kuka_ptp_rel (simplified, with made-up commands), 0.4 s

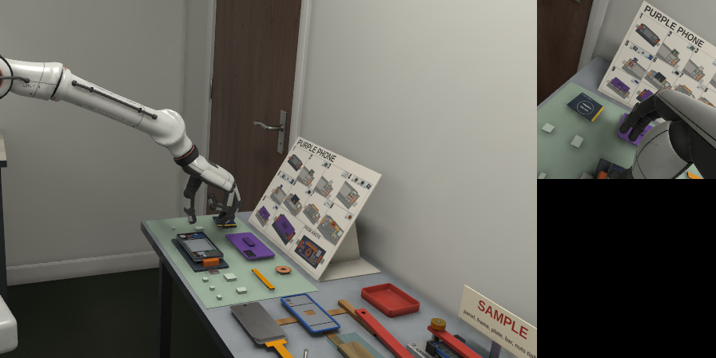R joints 8 11 102 -9 35 2, 696 -60 855, 2 12 -99, 96 -29 -1, 63, tips 21 22 177, 33 108 178, 8 105 178, -14 57 94, -30 55 85. Torso joints 308. Base. Camera -102 -1286 1395, 61 75 -28, 79 -61 8

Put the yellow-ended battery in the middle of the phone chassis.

PTP_REL {A1 -3.79, A2 3.82, A3 -5.86, A4 -9.68, A5 3.11, A6 9.56}
GRIP(43.5)
SET_thumb({thumb_x 0.0, thumb_y 7.2, thumb_z -0.9})
SET_index({index_x 0.0, index_y -4.9, index_z -1.0})
SET_middle({middle_x 0.8, middle_y -6.1, middle_z -1.0})
SET_little({little_x -0.3, little_y 0.5, little_z -1.1})
